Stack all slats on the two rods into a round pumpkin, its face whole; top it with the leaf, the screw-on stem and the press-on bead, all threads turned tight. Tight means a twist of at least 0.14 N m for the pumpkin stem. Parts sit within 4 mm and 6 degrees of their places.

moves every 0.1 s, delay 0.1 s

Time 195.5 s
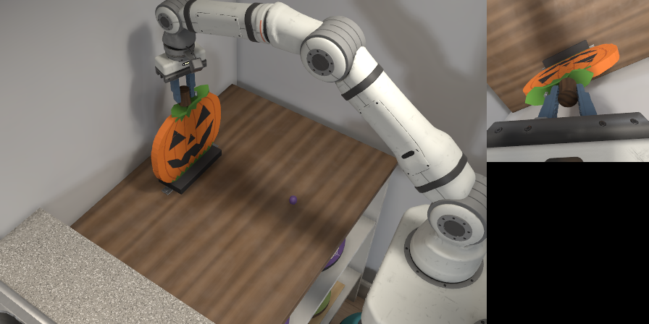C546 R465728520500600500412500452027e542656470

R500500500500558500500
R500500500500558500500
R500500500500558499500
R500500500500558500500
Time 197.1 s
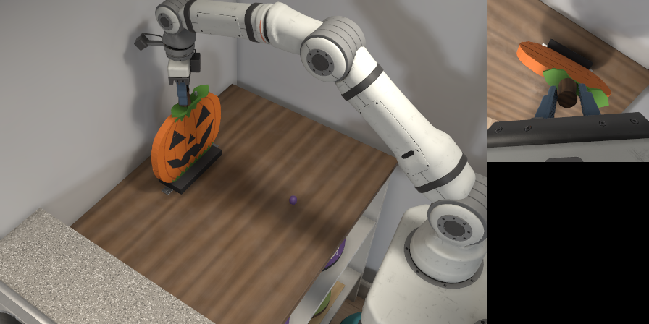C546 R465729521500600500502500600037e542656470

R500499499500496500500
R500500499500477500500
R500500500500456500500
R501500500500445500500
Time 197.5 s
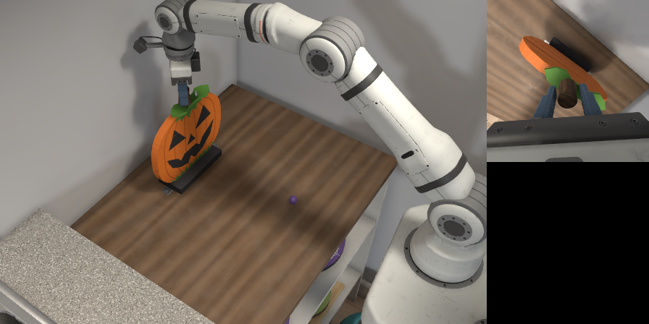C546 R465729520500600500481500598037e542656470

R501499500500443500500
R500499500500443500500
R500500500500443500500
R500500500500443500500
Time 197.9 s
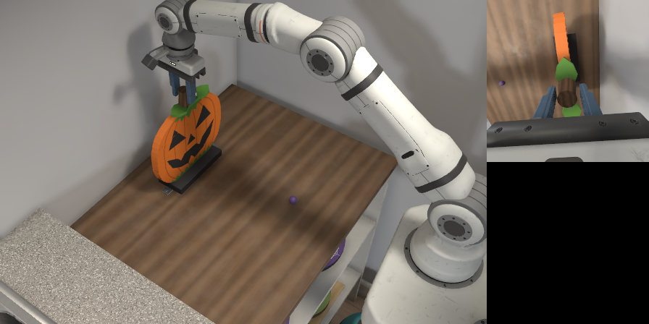C546 R465729520500600500415500553037e542656470

R500499500499442500500
R500499500499442500500
R501500500500443500500
R501500500500443500500
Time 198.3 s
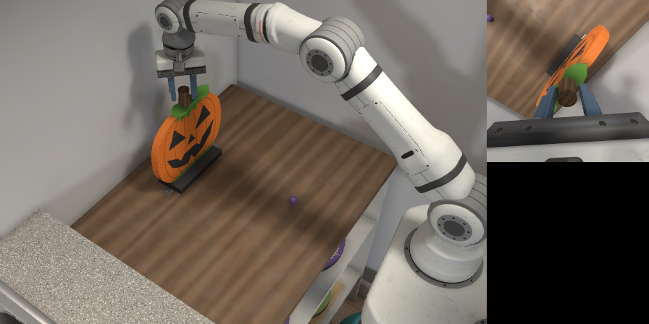C546 R465729521500600500404500473037e542656470

R500500499500443500500
R500500500500443500500
R500500500500442500500
R501499500500442500500
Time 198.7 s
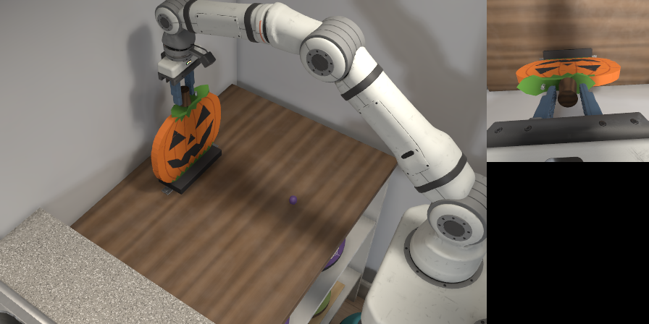C546 R465729520500600500454500411037e542656470

R500500500500443500500
R500500500500443500500
R500500500500443500500
R500499500500443500500
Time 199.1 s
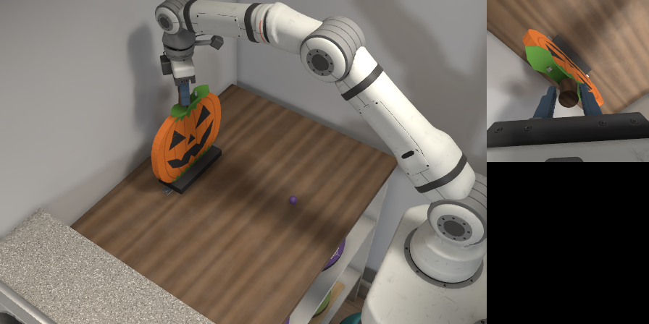C546 R465729521500600500525500403037e542656470

R500499500500442500500
R501500500500442500500
R501500500500443500500
R500500500500443500500
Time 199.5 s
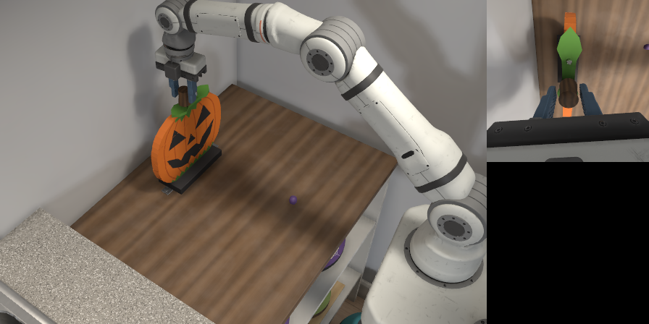C546 R465729520500600500588500453037e542656470

R500499500500443500500
R500500499500442500500
R500499500500447500480
R500500500500469500500
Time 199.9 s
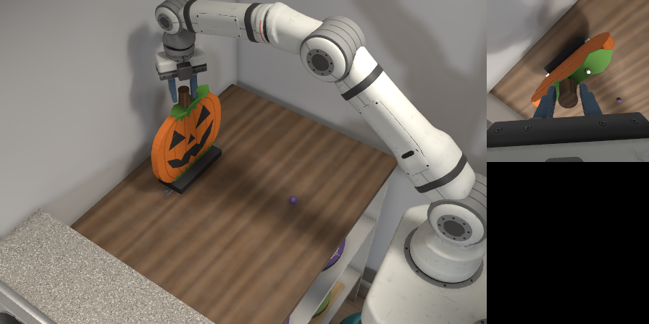C546 R465729520500600500591500542037e542656470

R500500500500492500500
hold
R500499500500505500500
R500499500500524500500
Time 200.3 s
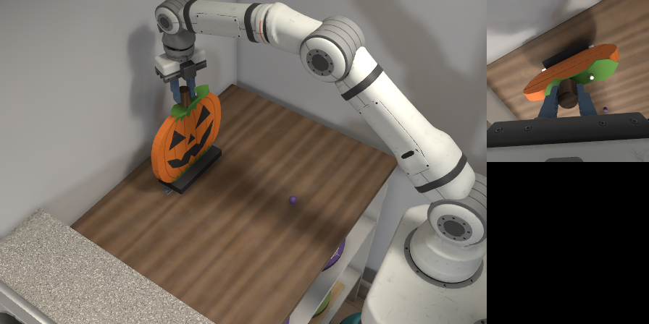C546 R465729521500600500583500556028e542656470

R500499500500545500500
R500499500500556500500
R500499499500558500500
R500499499500558500500
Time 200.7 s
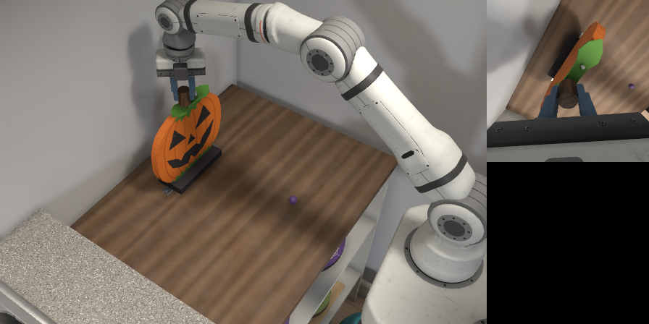C546 R465729521500600500600500496027e542656470

R499499499500558500500
R499499500500558500500
R499499500500558500500
R499499500500558500500
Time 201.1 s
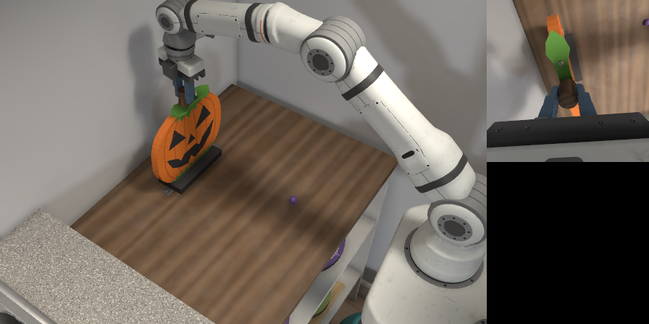C546 R466729520500600500564500423027e542656470

R499499500500558500500
R499499500500558500500
R498499500500558500500
R498499501501559500500
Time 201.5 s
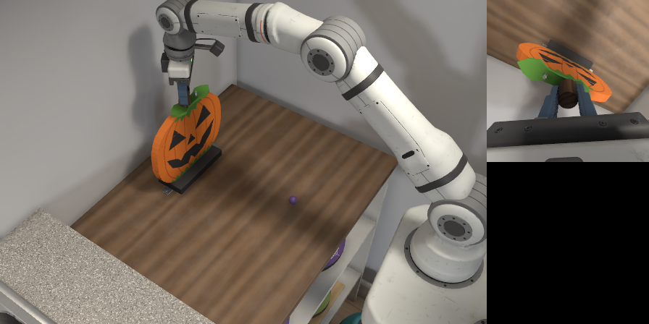C546 R466729520500600500486500401027e542656470

R498499501501559500500
R499499501501558500500
R499499501501558500500
R499499502501558500500
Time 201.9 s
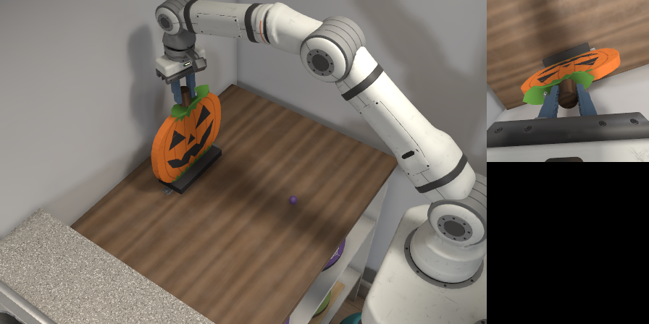C546 R466729520500600500423500436027e542656470

R499499502501558500500
R499499502501558500500
R500498502501558500500
R500498502501558500500
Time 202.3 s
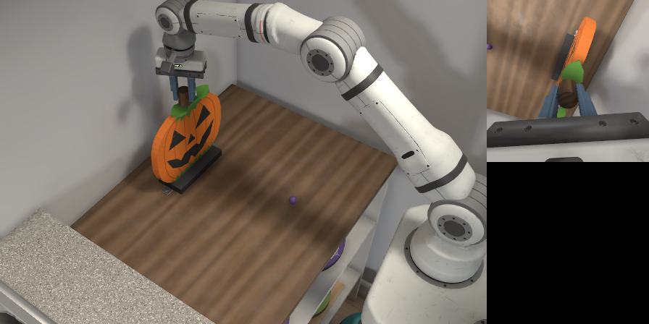C546 R465729520500600499403500525027e542656470

R500498502501559499500
R500498502501559499500
R500498501501558500500
R501498501500558500500
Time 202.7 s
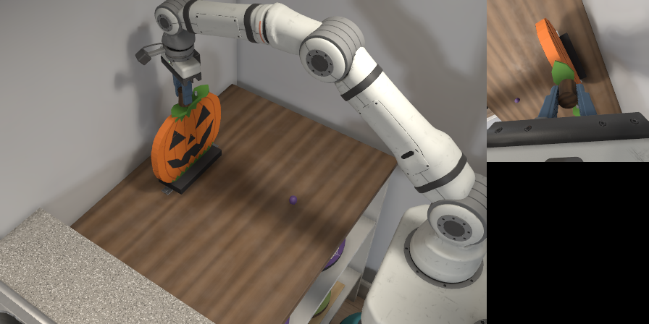C546 R465729520500600500454500589027e542656470

R501498501500554500500
R501498501501535500500
R501498501500514500500
hold
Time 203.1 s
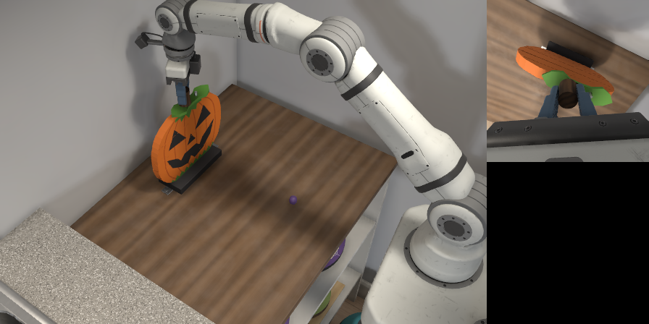C546 R465729520500600500514500599027e542656470

hold
R501498500500500500510
hold
hold
hold
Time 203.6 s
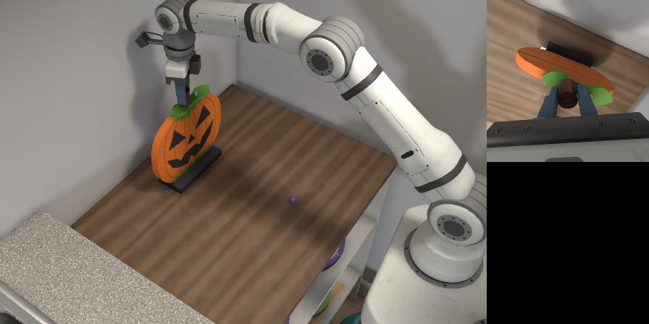C546 R465729520500600500515500599033e542656470

R500501500500496500500
R500500500500478500500
R500500500500458500500
R500500500500448500500
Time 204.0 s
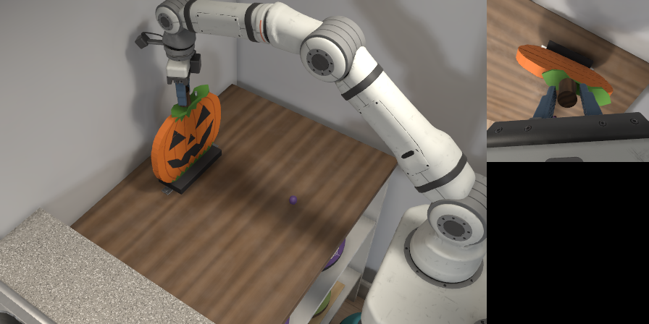C546 R465729520500600500503500600037e542656470

R500500500500446500500
R500499500500445500500
R500499500500445500500
R500500500500446500500
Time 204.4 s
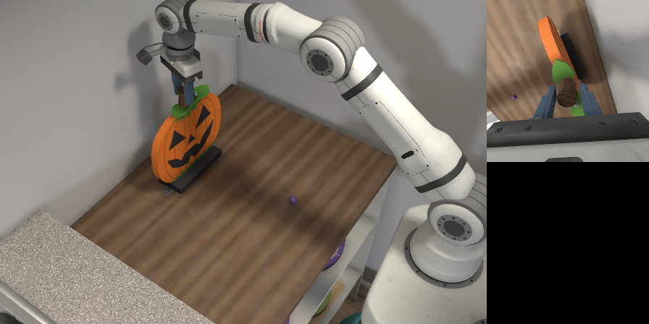C546 R465729521500600500432500574037e542656470

R500500500500446500500
R501500500500445500500
R501500499500445500500
R500500500499446500500
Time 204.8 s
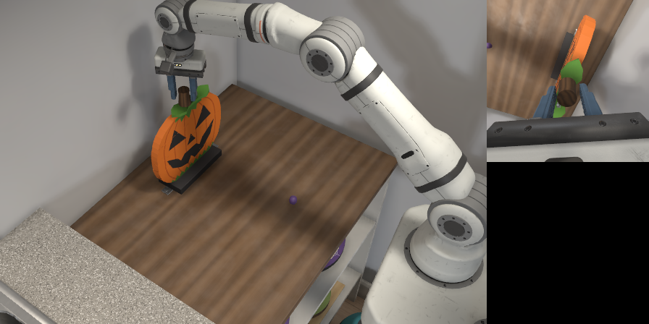C546 R465729521500600500400500504037e542656470

R500499500499446500500
R500500500500446500500
R500499500500445500500
R500499499500445500500
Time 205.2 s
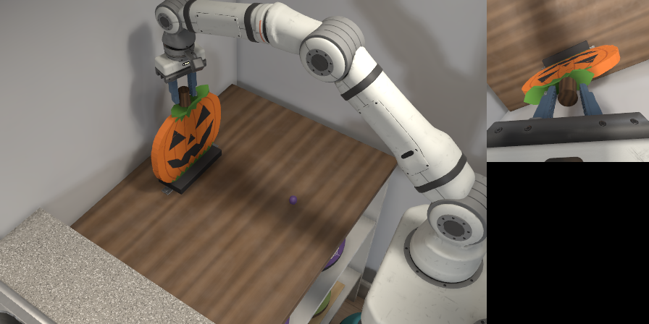C546 R465729521500600500426500433037e542656470

R500500500500446500500
R501500500500446500500
R501500500500446500500
R500500500500445500500
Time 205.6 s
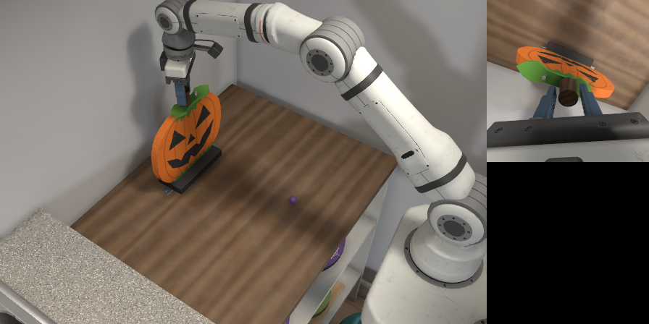C546 R465729520500600500495500400037e542656470

R500499500500445500500
R500499500500446500500
R500500500500446500500
R500500500500445500500
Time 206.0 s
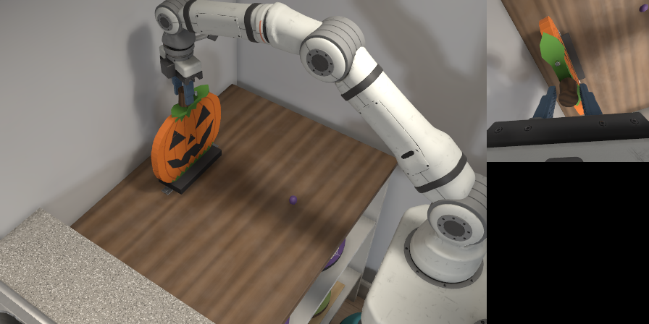C546 R465729520500600500567500426037e542656470

R500500500500445500500
R501499500500446500500
R501499500499446500500
R500500500499446500500
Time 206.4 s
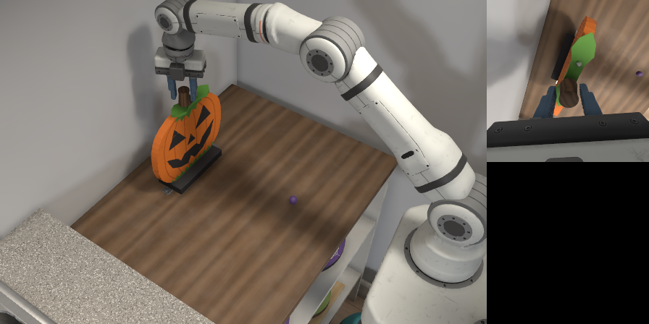C546 R465729521500600500600500496037e542656470

R500500500500450500480
R500500500500470500500
R500499499500492500500
R500500500
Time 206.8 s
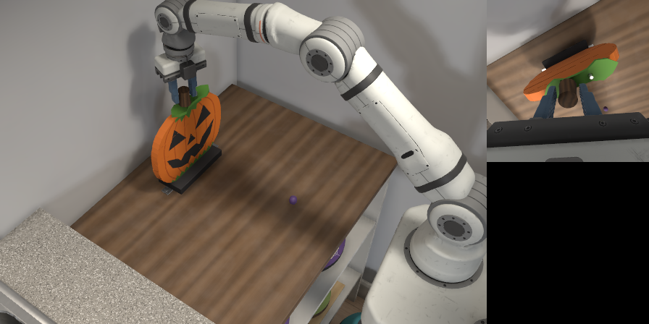C546 R465729520500600500582500557032e542656470

R500500500500506500500
R500500500500524500500
R500500500500545500500
R500500500501556500500
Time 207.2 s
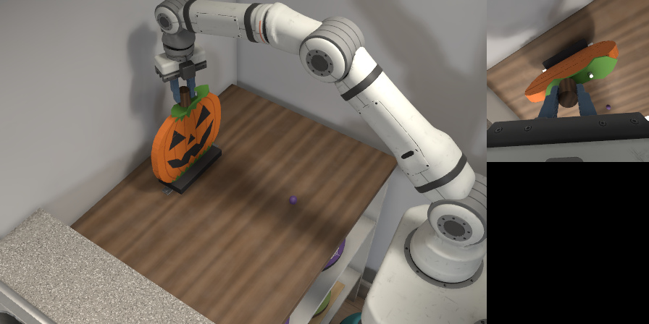C546 R465729520500600500590500544027e542656470

R500500500501558500500
R500500500501558500500
R500500500500558500500
R499500500500558500500
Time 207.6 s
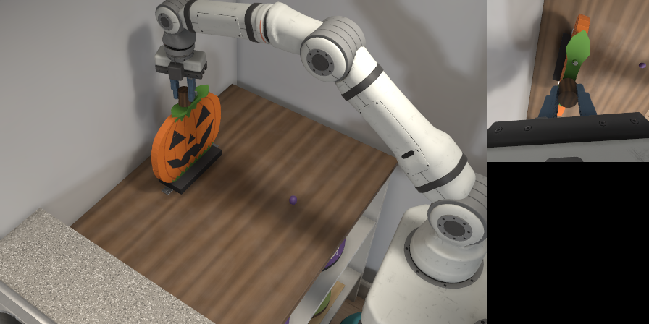C546 R465729520500600500594500465027e542656470

R499500500501558500500
R499500500501558500500
R499500500500558500500
R499499500500558500500
